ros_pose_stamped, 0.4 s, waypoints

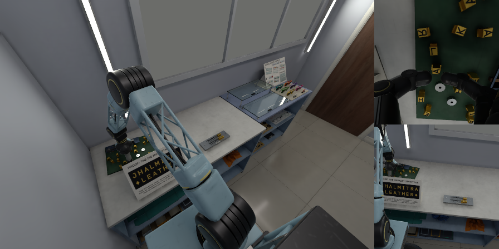R 730 199 849, 0 0 -100, 100 -6 0, 15, tips 0 -21 158, 30 125 157, 0 18 160, -30 124 157. Base. Camera 10 161 1732, 62 -37 -69, -52 -86 0
pose: {position: {x: 0.7297, y: 0.1989, z: 0.8490}, orientation: {x: 0.729, y: 0.684, z: 0.002, w: 0.000}}
gripper: {position: 0.0149}
thumb: {thumb_x: 0.0000, thumb_y: -0.0205, thumb_z: 0.1582}
index: {index_x: 0.0303, index_y: 0.1251, index_z: 0.1565}
middle: {middle_x: 0.0000, middle_y: 0.0176, middle_z: 0.1601}
ring: {ring_x: -0.0303, ring_y: 0.1244, ring_z: 0.1569}
base: {forward: 0.0000, left: 0.0000, turn_left: 0.000}

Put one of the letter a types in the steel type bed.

pose: {position: {x: 0.7304, y: 0.1978, z: 0.8313}, orientation: {x: 0.729, y: 0.684, z: 0.002, w: 0.000}}
thumb: {thumb_x: 0.0000, thumb_y: -0.0207, thumb_z: 0.1582}
index: {index_x: 0.0303, index_y: 0.1253, index_z: 0.1563}
middle: {middle_x: 0.0000, middle_y: 0.0172, middle_z: 0.1599}
ring: {ring_x: -0.0303, ring_y: 0.1244, ring_z: 0.1571}
base: {forward: 0.0002, left: 0.0000, turn_left: 0.000}
